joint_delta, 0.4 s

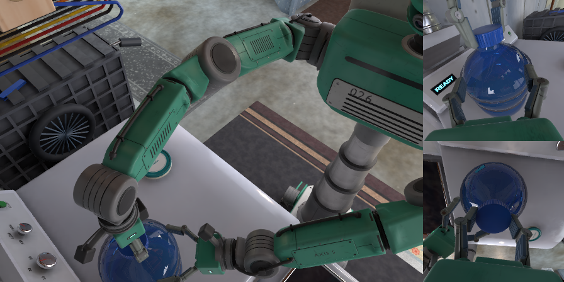R joints 108 14 47 33 -49 -86 -153, 705 -311 210, 0 0 -100, -27 -96 0, 58. L joints 96 -19 44 46 -73 15 22, 675 -259 153, 51 -83 -25, -85 -52 1, 102. Torso joints 417. Base. Camera 811 -36 872, -50 -36 -79, -58 81 0

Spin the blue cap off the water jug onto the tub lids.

R539522495553501498517485 L553525486586613516410514
